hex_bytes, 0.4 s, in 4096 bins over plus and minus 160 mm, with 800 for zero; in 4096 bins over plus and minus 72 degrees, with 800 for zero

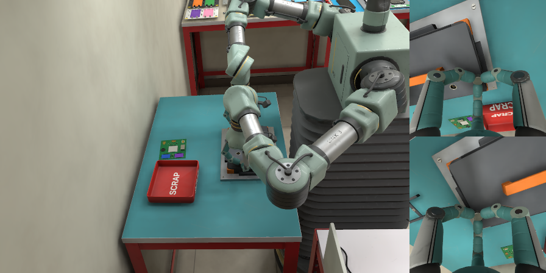R 60 786 1039, 0 100 0, -82 0 -57, 13, tips 0 -15 132, 13 6 132, -12 7 132. L 49 787 848, 0 100 0, 19 0 -98, 13, tips 0 15 131, 13 -7 132, -12 -7 132. Base. Camera 825, -5 62 78, 100 9 0

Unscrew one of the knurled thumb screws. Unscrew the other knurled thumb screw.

800800806800800800D7C8007A98118548328137AB82B8137FA80880C800800800D8B80084F8088577D580F7A27CC817800800800
